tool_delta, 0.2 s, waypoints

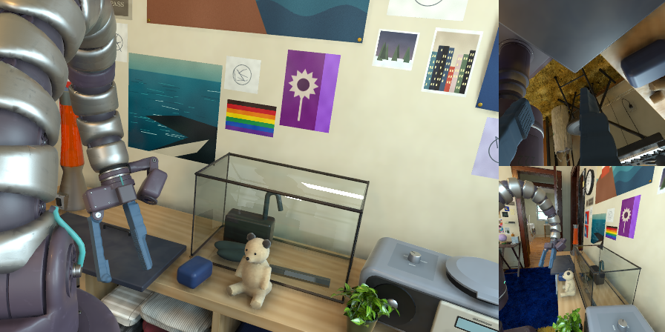R -176 486 736, 41 84 -35, 78 -12 61, 70. Camera 557, 3 31 95, 99 -10 0

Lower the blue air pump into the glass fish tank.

R492514502506512518500
